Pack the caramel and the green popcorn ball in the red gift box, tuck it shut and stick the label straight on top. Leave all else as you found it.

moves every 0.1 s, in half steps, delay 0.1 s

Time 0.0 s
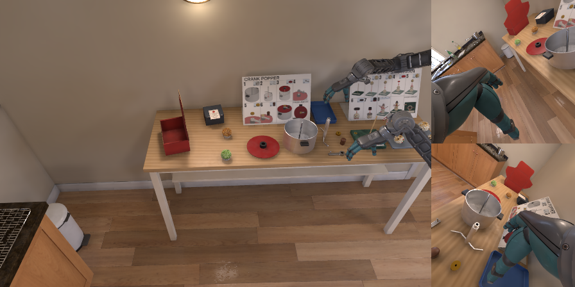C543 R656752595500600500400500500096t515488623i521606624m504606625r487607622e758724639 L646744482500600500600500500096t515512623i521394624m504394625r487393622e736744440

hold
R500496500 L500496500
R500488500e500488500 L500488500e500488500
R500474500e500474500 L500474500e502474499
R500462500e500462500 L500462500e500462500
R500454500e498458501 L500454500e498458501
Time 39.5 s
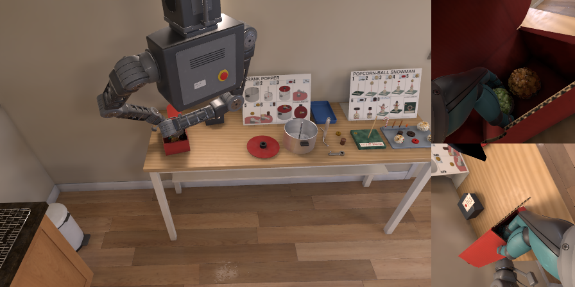C543 R427752563470514594542591500000t515537624i520550624m504550624r487550621e506713556 L417800588498599510403500478062t515490624i521414625m504413625r488412622e367690522

Rt501518493i500496498m501495497r500496498
R504504499t500508498i500498500m501498499r500498499
R504506499t500499500i500501500m500501500r500501500
Rt500497500i500503500m499503500r500503500
R504504500t500496499i500505500m499505500r500505500
Rt500490499i500514501m500514501r501514500
Rt500492499i500513501m500514501r501511500
Rt500494499i500510501r500510500
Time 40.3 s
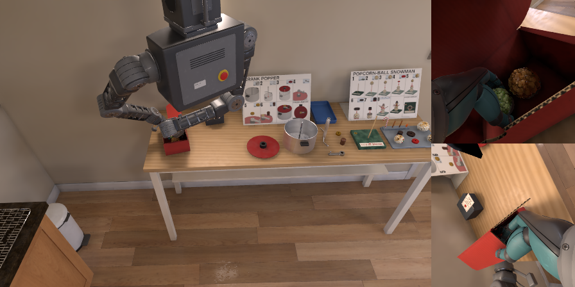C543 R427753563470514594542591500020t515525625i520560625m503560624r488559621e506713556 L417800587498599510403500478062t514490624i521414625m504413625r488412622e367690522

Rr499506500
R500502500t500501499i501502500
Rt500503499m501501500
Rt500505500
R503500497t500506500
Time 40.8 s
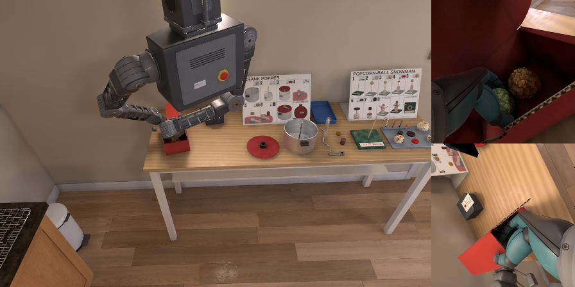C543 R427753563470514594541591500032t515520624i521567625m504567625r487568621e506713556 L417800587498599510403500478062t514490624i521414625m504413625r488412622e367690522

R507498480t499507500
R514496460t499500500i500507501m500507501r500507500
R517496446499500503500t499486500i500519501m500518501r500517500
R516496444496502506500t499470499i500530500m500527501r500528500
R513504447491510516500t500465496i500531498m500526501r500527501
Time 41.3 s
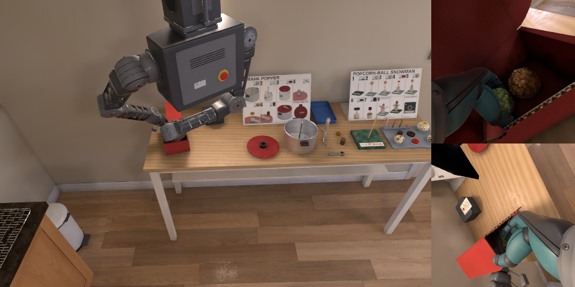C543 R430752553470514594540592499063t515507625i521585626m504584626r487585622e507713551 L417800587498599510403500478062t514490624i521414625m504413625r488412622e367690522

R506512450485518527500t501477497m500522499r500519500
R504518451479526539500t501492499r500510499
R505522448473532545500t500502501r500506499
R509524453469536547500
R512522459467536548500e538500487
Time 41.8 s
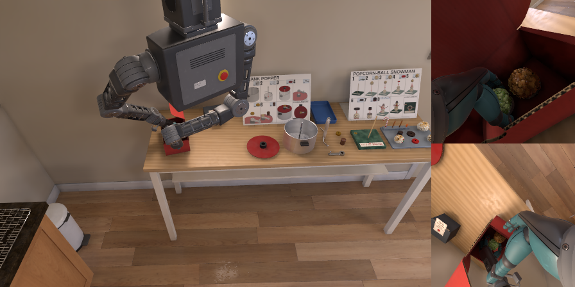C543 R433757540487526596502596474096t515487623i521605624m504606625r487606622e512713541 L417800587498599510403500478062t514490624i521414625m504413625r488412622e367690522

R516520464467536548500e543502500
R519520467465536546500
R522518470465536546500
R528516474464538545500
R532514478463538543500
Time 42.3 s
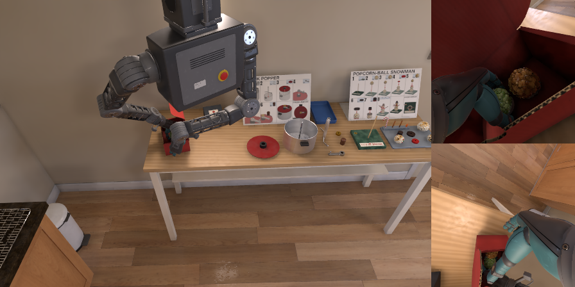C543 R438763531502554584450573454096t515488623i521606624m504606625r487607621e527712541 L417800587498599510403500478062t514490624i521414625m504413625r488412622e366690522

R535512484462538541500
R538512487462538541500
R542510492462540539500
R547508499461542537500
R547504505461542537500
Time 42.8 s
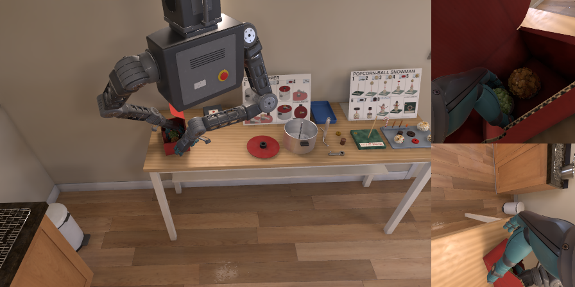C543 R449767527503581558413531461096t515488623i521606624m504606625r487607622e550707544 L417800587498599510403500478062t514490624i521414625m504413625r488412622e366690522

R551502510463544536500
R553500515462546535500
R555498523464548534500
R553494530465548531500e572446519
R552490537467550530500e564444513
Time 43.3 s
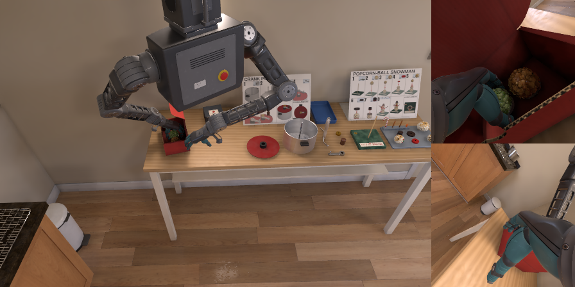C543 R462767531493596528400493499096t515488623i521606624m504606625r487607622e572694549 L417800587498599510403500478062t514490624i521414625m504413625r488412622e366690522

R545486547469552530500e554446506
R532486548474548526500
R514486546478542522500
R492490529486530514500
R473496513492518507500
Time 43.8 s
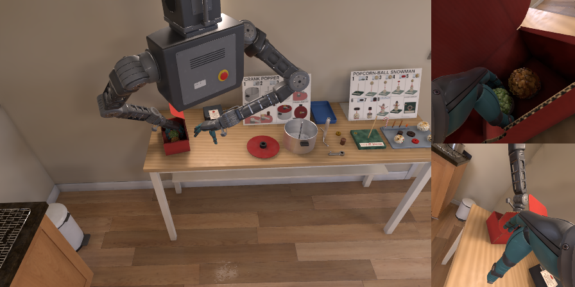C543 R468763541479597511411476540096t515488623i521606624m504606625r487607622e580685548 L418800588498599510403501478062t514491624i521414625m504413625r488412622e367690522

R459500499
R456500492500504500500
R458502482500508500500
R461502477500516500500
R462502476500520500500
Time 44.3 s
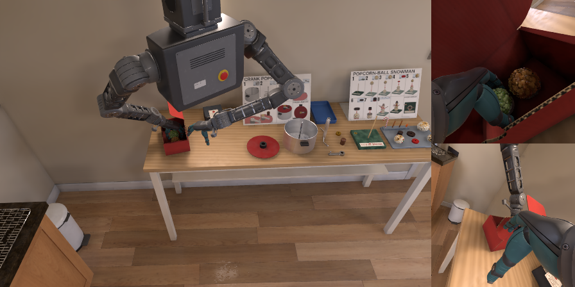C543 R457764539479597512416476549096t515488623i521605624m504606625r487607622e572691539 L417800588498599510403500478062t514490624i521414625m504413625r488412622e367690522

R459500478500522500500i500501500
R457500483500522500500
R454500488500522500500
R454500497500522500500i501503499
R453500501500520500500i502504499e446520468
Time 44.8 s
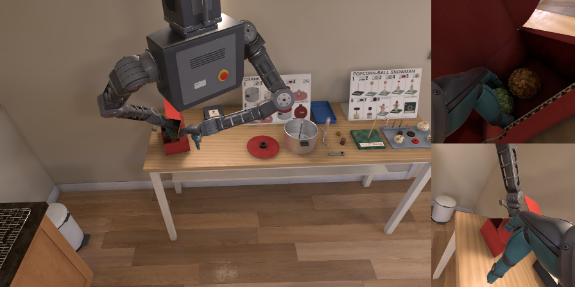C543 R446764536482597516428476565096t515488623i520603625m504606625r487607622e559696525 L417800588498599510403501478062t514490624i521414625m504413625r488412622e367690522

R455500505500522500500e445524481
R456498509500524500500i502504498e443522482
R456496513500526500500e441514476
R458498519500526500500
R462498524500526500500i499502499m500503499
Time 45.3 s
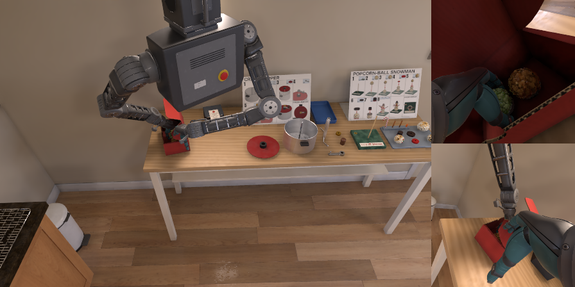C543 R434763539486597519445476580096t515488623i522604625m504604626r487606622e543700519 L417800587498599510403501478062t514490624i521414625m504413625r488412622e367690522

R467498526500526500500m500504499
R476498531500516500500
R484498535i500503499m500501500r501505499
R494500528m500499501
R498500512500500500500r500505499
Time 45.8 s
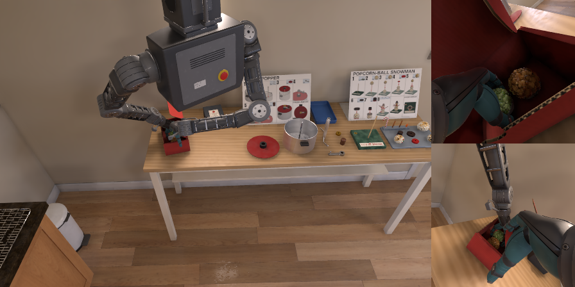C543 R428763547488597521455476586096t515488623i521603625m504607625r488605622e535702517 L417800587498599510403500478062t514490624i521414625m504413625r488412622e367690522

R506502487m500499500r499505499
R513502469500498500500
R524504462500488500500r499503499
R533504470500476500500r499501499
R543504474500468500500
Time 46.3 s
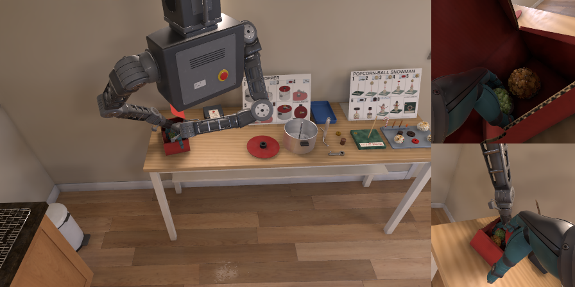C543 R433763540487597520448476582096t515488623i521604625m504606625r488609621e541701518 L417800587498599510403500478062t514490624i521414625m504413625r488412622e367690522

R549502478500468500500r499500499
R547502483500472500500
R540502488500476500500r500498500
R526502494500486500500r500498501
hold
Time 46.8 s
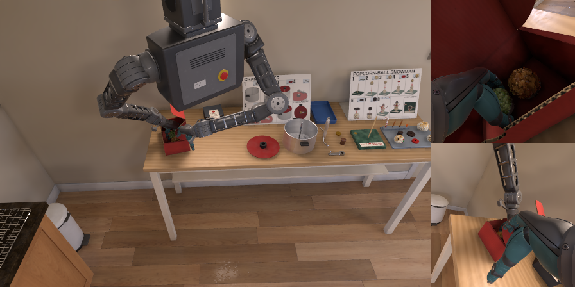C543 R443764536482597517430475567096t515488623i521604625m504606625r487608621e556698526 L417800588498599510403501478062t514491624i521414625m504413625r488412622e367690522

hold
hold
R502500499 L496486495
L496458495
L498428501t500502500
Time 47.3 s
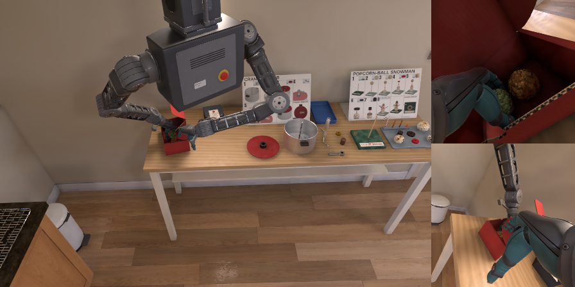C543 R444764536482597517430476568096t515488623i521604625m504606625r487607621e557698526 L417796587498599510403500477064t515492624i521413625m504413625r488412622e363687522

L498418501t500493500i500506500m500506500r500506500e448442506
L496426501497498499500t500487500i500512500m500512500r500512500e457446506
L490438506494494496500i500512500m500512500r500512500e468460502
L474440517486486491500t500498500i500501500m500501500r500506500e476470494
L456436530479476485500t500492499i500504499m500502499r500505500e478470494
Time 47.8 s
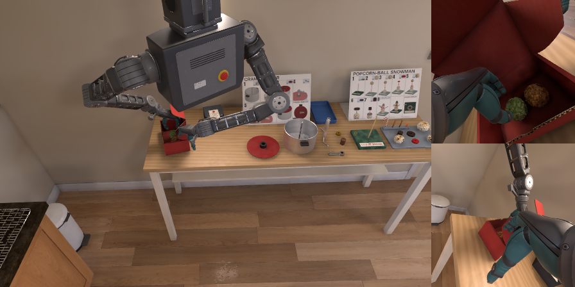C543 R444764536482597517430476568096t515488623i521604625m504606625r487607621e557698526 L414777588500600505404502472042t515481624i521424625m504424625r488424622e352675522

L443428546471466481500t500498500i500504500m500503500e483474500
L439422559465460477500i500505500e490476506
L448418575464454475500t500497500m500501500e499476524
L463420584464452475500t501488498i500506499m500503499e509478538
L488430589465452477500t500498500i500502500m500501500e520484550
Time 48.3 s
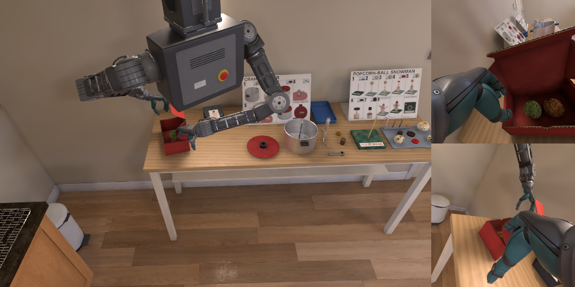C543 R443764536482597517431475568096t515488623i521604625m504606625r487607621e557698526 L402756605524595480423506437032t515475624i521429625m504427625r488427622e351668527

L512444588470456480500t500504500i500499500e529488555
L532468575476464484500t499507501
L539490555482474488500
L539512527491484493500
L532528509497492497500t500496500i500504500m500505500r500506500
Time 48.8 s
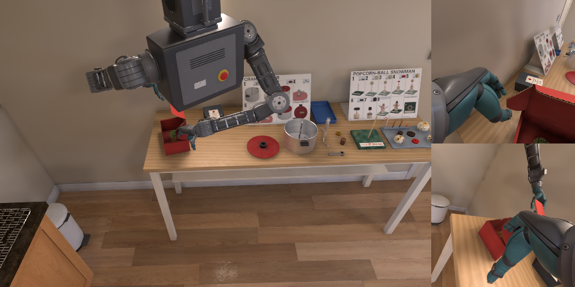C543 R444764536482597517431475568096t515488623i521604625m504606625r487607621e556698525 L410749621544585471445500416036t515478624i521428625m504427625r488427622e359668538

L526538494
L525542488t500496500i500504500m500505500r500506500
L525542486t500496500i500504500m500505500r500506500
L521538487i500504500m500505500r500506500
L510524492t500497500i500504500m500505500r500506500
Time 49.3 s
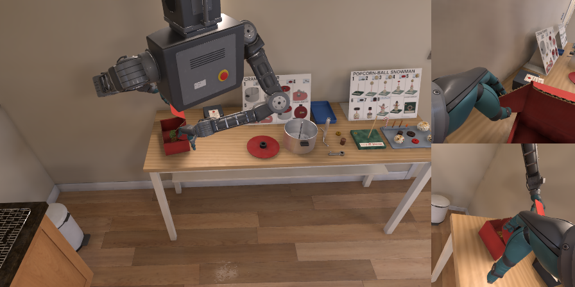C543 R444764536482597517431476568096t515488623i521604625m504606625r487607621e556698526 L416759619544585471446500416023t515472624i521434625m504435625r488436622e364675538

L503508497t500497500i500504500m500505500r500506500
Lt500496500i500504500m500505500r500506500
Lt500496500i500504500m500505500r500506500
Lt500496500i500505500m500505500r500506499
Lt500496500i500505500m500505500r500506499
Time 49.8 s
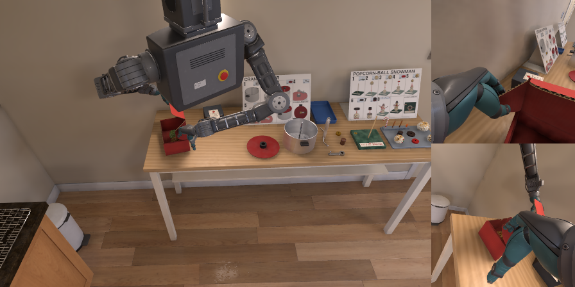C543 R443764536482597517431476568096t515488623i521604625m504606625r487607621e556698526 L417760618544585472446500416011t515467624i521440625m504443625r488445622e364675538

Lt500496500i500505500m500505500
Lt500496500i500505500m500505500
Lt500496500i500505500r500501500
Lt500496500i500505500
Lt500497499i500502499m500502499r500504500
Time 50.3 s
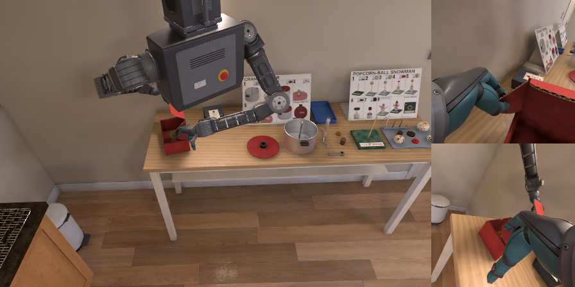C543 R443764536482597517431476568096t515488623i521604625m504606625r487607621e557698526 L417760618544585472446500416001t515463625i521447626m504448626r488449621e364675538

Lt501489496i500506497m500504498
Lt502482493i499510495m501506497
Lt502479492i499512495m501507497r501503499
R498500501 L500500500500496500500
R490498502499506498500 L495500493500486500500e480492488
R480496504499512498500 L492500486499476498500e466486475
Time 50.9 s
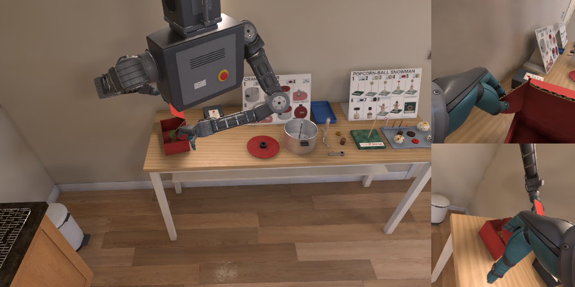C543 R443764536483597517431476568096t515488623i521604625m504606625r487607621e555698525 L417760618545585473448500415000t516461624i521448625m504450626r488452622e362675536

R472496505500514500500 L489500478497468499500e459486462
R471498509500516500500 L493502477497462497500e458484461
R470498512500518500500 L493502477499460496500
R470498512500518500500 L494500474499458496500
R473498513500518500500 L499500475499458498500
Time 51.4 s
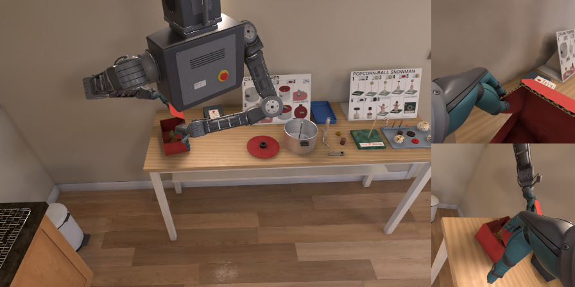C543 R436763539486597519442476578096t515488623i521604625m504606625r487607621e545700519 L415760614553584488478500402000t516461624i521448625m504450626r488452622e352669528

R476498516500518500500 L501500476499460496500
R479498517500518500500r501501500 L504500477500460496500e497430542
R481496516500516500500 L503502475500460496500e506440543
R484498515502510499500r501502500 L502504478499464498500e509458533
R489498515r500503499 L501502482497472499500
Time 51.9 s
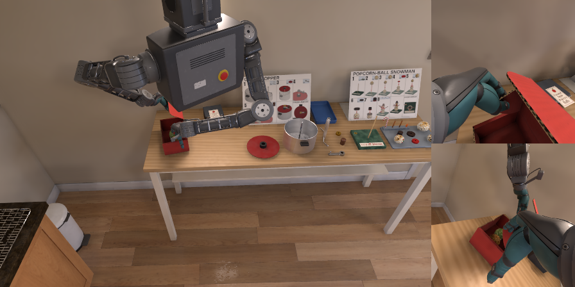C543 R430762543489597521455476586096t515488623i521604625m504606625r488604622e536701515 L415760608557582509515501401000t516461624i521448625m504450626r488452622e351654536

R496500510500502500500r500504499 L503502490497484499500
Rr499504499 L501502497500494500500
Rr499504499
hold
Rr499504498
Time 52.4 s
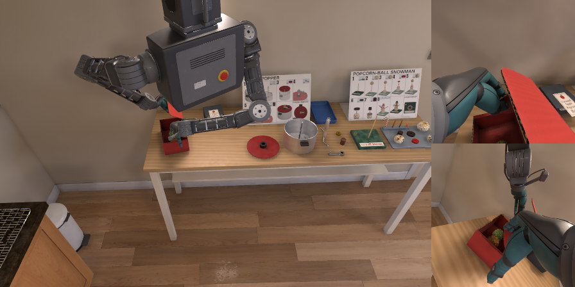C543 R429762544489597521456476586096t515488623i521604625m504606625r488606622e535701516 L415760606555582515526500403000t516461624i521447625m504450626r488453622e352653538

Le491508484
L502498499e486524469
Le484532461
Le487532462
Le490530463
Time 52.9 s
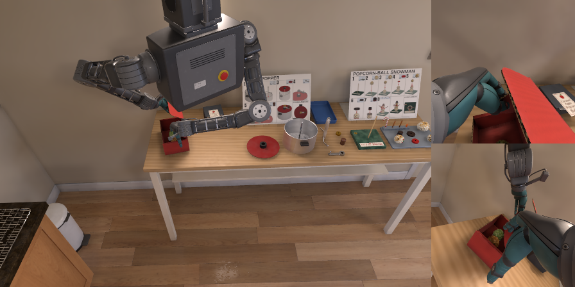C543 R429762544489597521456476586096t515488623i521604625m504606625r487607621e535701516 L415760606555582515526500403000t516461624i521447625m504450626r488453621e349658531

R500500500
Rr500502500
hold
hold
R490508497 L491506499503500486500
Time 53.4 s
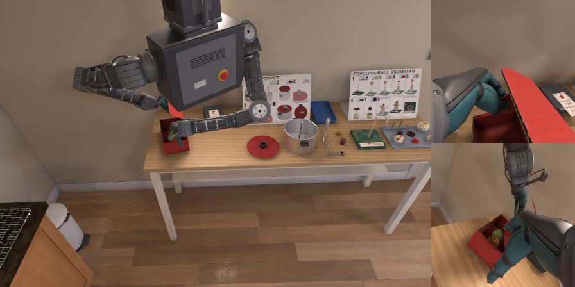C543 R429762544489597521456476586096t515488623i521604625m504606625r487608621e535701516 L415760606555582515526500403000t516461624i521447625m504450626r488453621e348660528

R481516497e480514514 L482512499507500474500
R481518495e480520525 L474518493507500474500
R485518500r500501500e484518524 L479516496506500476500
R488518498r499500500e485514521 L481516497504500479500
R486518497e483514522 L479520496504500479500
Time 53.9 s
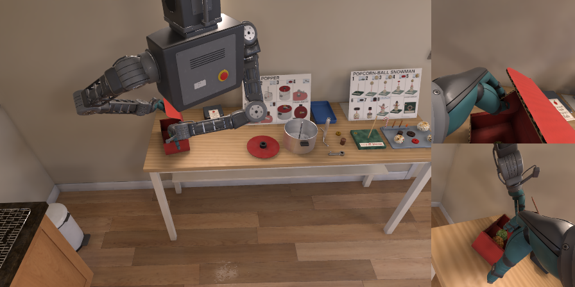C543 R425767543489597522456476586096t515488623i521604625m504606625r488608622e531705521 L412764606572567517525499403000t516461624i521447625m504450625r488453621e351681507

R486520497e482514525 L476524494506498476500e573594423
R486522497e480514525 L477528492507498474500e578584443
R488522498e480512525 L477528492506498472500
R488522498e481512523 L481526497506498472500
R491520499r500501499e485508517 L488522496506498478500
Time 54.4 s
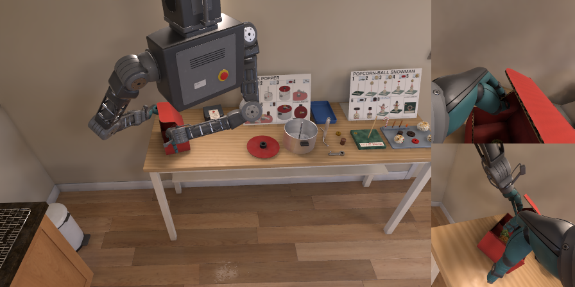C543 R422773543489597522456476586096t515488623i521604625m504606625r487607622e526708527 L407769605585548521525497403000t517461624i521447625m504450625r488453621e368700495

L495512498504500488500
hold
Rr500501500 Lt500480491
hold
R501500493t500502501i500499501m500499501r500498500
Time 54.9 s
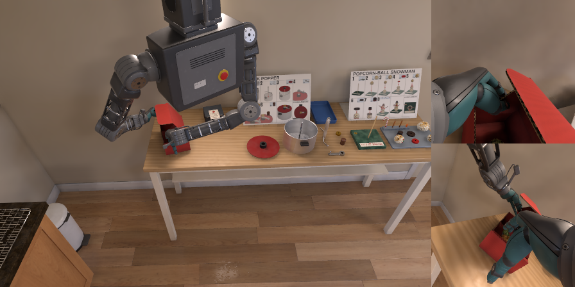C543 R421774542489597521456476586096t515488623i521604625m504606625r487606622e525709528 L406771604588543521525498403000t516461624i521447625m504450625r488453621e371701496

R507500474t500508502i500495501m500497500e499504509
R512492461504496500500t500516504i500491503m500494501r500498500e504506516
R516480464513488499500t500501500i500501500m500498500
R517464472522480500500t500495499
R520448490533470502500
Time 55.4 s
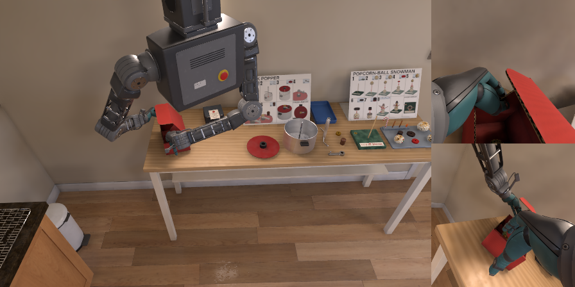C543 R424769535487595529449469580093t515494625i521601626m504602626r488604622e528709530 L406771604588543521525498403000t516461624i521448625m504450625r488453621e370701496

R518438512540462503500
R515438533544456502500m500501500
R514440551545454499500e561502577
R512446568547452499500e562496591
R510456580546452501500
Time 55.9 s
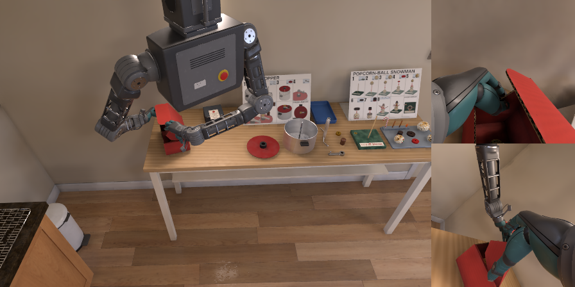C543 R428753545469578555425445536096t515490624i521603625m504603626r488604622e543710548 L406771604588543521525498403000t516461624i521448625m504450625r488453621e370701496

R507466594544452502500
R504478597539454500500
R499490593535462501500
R494504576527470502500
R488516552516480502500
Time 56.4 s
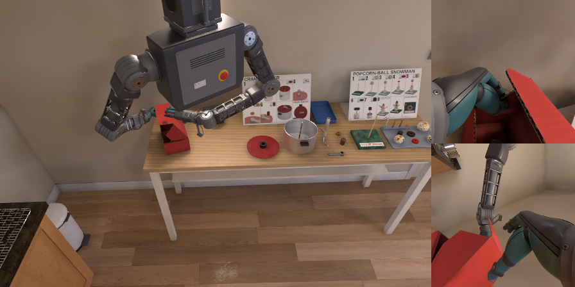C543 R428747569446557562421440486096t515490624i521603625m504603626r488604622e553704577 L406771604588543521525498403000t516461624i521448625m504450625r488453621e370701496

R485526527509488501500 Lt499489496i499506497m500503498r500501499
R479532506 Lt500499500i500501500m500501500r500501500
R476532494 Lt500502500i500498500m500498500r500498500
R477532492 Lt500504500i500496500m500496500r500496500
R483526494 Lt499508499i500488500m500489500r500486500
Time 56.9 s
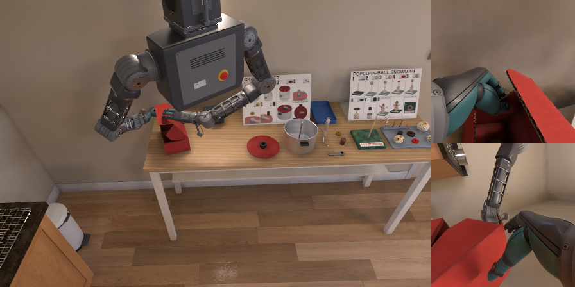C543 R422755572442554562422441479096t515490624i520603625m504603626r488604622e546706579 L406771604588543521525498403003t516464624i521445625m504448625r488451621e370701496

R490514497 Lt499509500i500487500m500484500r500483501
Ri501500500 L495496498t499505500i500492500m500485499r499486501
L481488495i500498500m500492500r500491500
L466484490i500501500m500501500r500495499
L463482489r500499499
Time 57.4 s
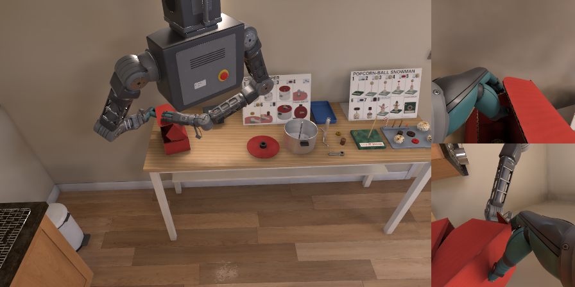C543 R421757571442554561422441479096t514490624i521603625m504603626r488604622e545707579 L402769603588543521525498403024t515471624i521434626m504432625r488432622e368700495

L473486491r500502500
L486492497i499502500m500502500r500503500
Lm500502500
Ri501501500
Li500502499
R497504497501498493500t500505501i500499500r500495500 L490494497t500496501r500504500
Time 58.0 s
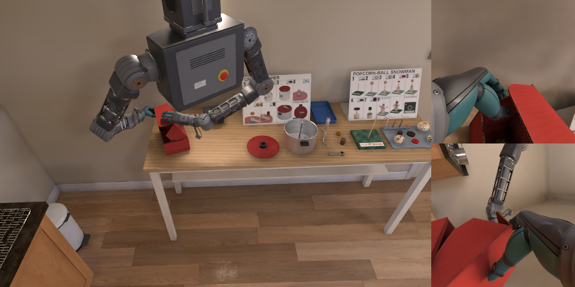C543 R421757571442554561422441479096t515490624i521604625m504603626r488604622e545706579 L398767602588543521525497403022t515471624i520435626m504435626r488434621e366699493

R488512492506494478500t500510502i500496501m500499500 L468484491499500503500m499500500
R485516489510494470500t500509502 L441468483499500507500t500496500i501500500m499500500r500504500
R486516491508496471500t500507501i500495502m500497500r500498500 L421452474496500512500t500494500m500499500r500504500
R491516493507498474500i501495502r500498500 L414442468492500523500t500494500r500504500e427430458
R492518497509500473500t500502500i502493502 L419438465489500537500t501495500i500499500m501500500r500504500e415406459
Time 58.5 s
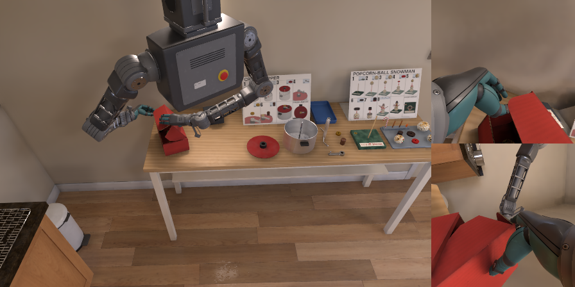C543 R419760570452561563413459473088t514499626i519603625m504602626r488599622e543708574 L385759598584550521525497403015t514465625i521436625m504435625r488440621e355689486

R495516498509500473500t501501500m500499500 L437446467486502546500t501494500r500504500
R497514497507500475500r500499500 L463460472488504550500t500494500r500504500
R498514501507500475500t501502500 L484472481492504544500t500498499i500501500m500502500r500498500
R500514500506500478500t500503501i501501500m500499500 L496484484494504535500t501492497i499505499m500504499r500498500
R500514500507500480500t500504501i501500500m500498500 L504492488495504530500t500499500i500504501m500505500r500504500
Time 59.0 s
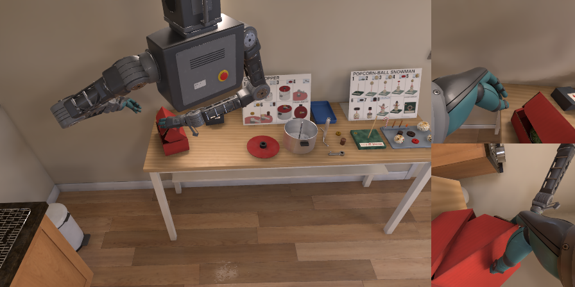C543 R417764569466566567406481471081t515502626i520596627m504600626r488597621e539710573 L372749591558581513524499403007t515458624i521436625m504436625r488443621e339665483

R500514500507500480500t500505500i501499500r500499500 L509496490496504527500i500503501m500505500r500504500
R497514499505500481500t500505500i501496501m500498500 L509498490498504527500i500504500m500504500r500505500
R496514500505500481500t500505500i501494501m500498500 L517504489498506533500i500507500m500505500r500503500e514528477
R493514499507500480500t500506500i501492501m500497500r500498500 L525508488499506539500m500505500e523544476
R492514497507500480500t501507500m500497500 L536516483498506544500i500506500m500505500e525548481
